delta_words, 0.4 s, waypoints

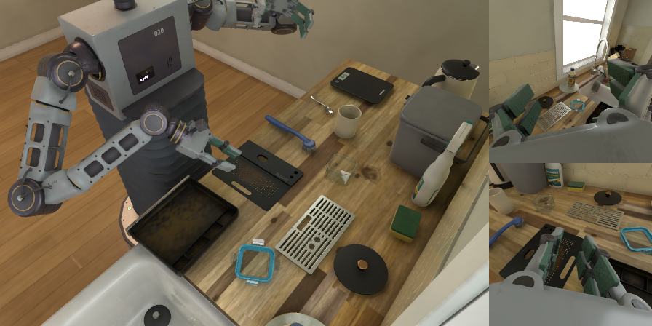R -48 727 670, 84 52 -14, -34 31 -89, 33. L 94 399 813, 3 14 -99, -94 -33 -8, 112. Camera 876, -1 74 67, 100 1 0

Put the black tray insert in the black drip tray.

R right 89 down 77 away 110 tipnear 14 cw 19 tipleft 10 L right 1 away 1 tipaway 0
